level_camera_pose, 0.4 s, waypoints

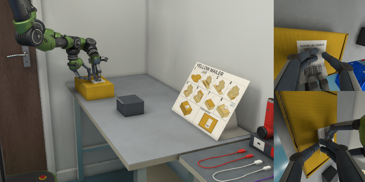R -296 519 1843, 56 79 25, 72 -62 32, 0, tips 0 -6 145, 12 6 147, -12 8 146. L -234 532 1861, 18 93 -31, 39 -36 -85, 8, tips 0 15 146, 12 -11 145, -12 -11 145. Base. Camera 1429, 0 31 95, 100 0 0
R426630711556579525572438532000t500500500i500500500m500500500 L442633715518593469539464415008t500500500i500500500m500500500 B500500500

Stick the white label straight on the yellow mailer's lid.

R426630711556579525572438532011t500489500i500509500m500510500 L441634715517593469539464415018i500490504m500491503
